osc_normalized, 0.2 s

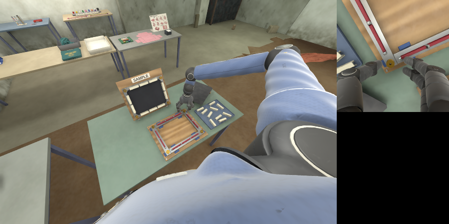R 653 -415 73, 1 2 -100, 36 93 2, 54, tips 0 -39 176, 15 38 178, -15 38 178. Base. Camera 125 -38 871, 56 -23 -80, -39 -92 0

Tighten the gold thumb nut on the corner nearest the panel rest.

[-0.009, 0.009, -0.003, 0.002, 0.000, -0.550, 0.29, 0.000, 0.000, 0.000, 0.000, 0.000, 0.000, 0.000, 0.000, 0.000, 0.000, 0.000, 0.000]
